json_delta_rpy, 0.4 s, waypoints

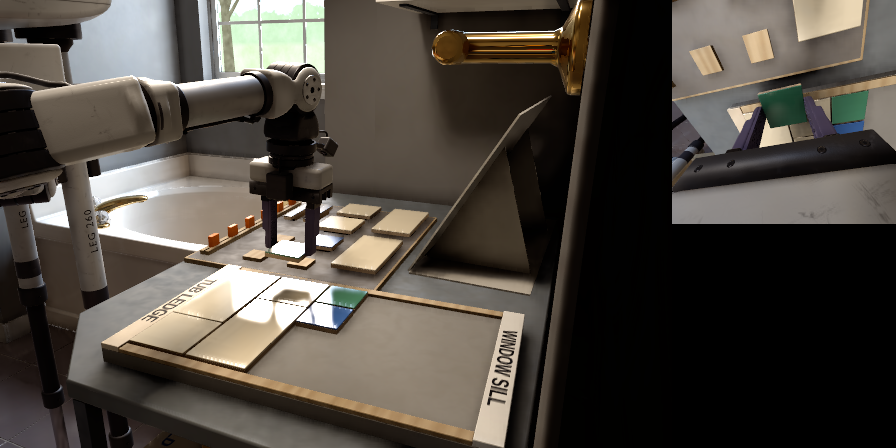R 585 218 77, -4 0 -100, 97 22 -4, 55. Base. Camera 1070 -339 339, -56 77 -30, 81 58 0

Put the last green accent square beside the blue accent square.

{"arm": {"position": {"x": 106.5, "y": -103.8, "z": -1.8}, "rotation": {"roll": -1.0, "pitch": 2.0, "yaw": -0.1}, "grip": 0.41}, "base": {"forward": -0.1, "left": 0.0, "turn_left": 0.0}}
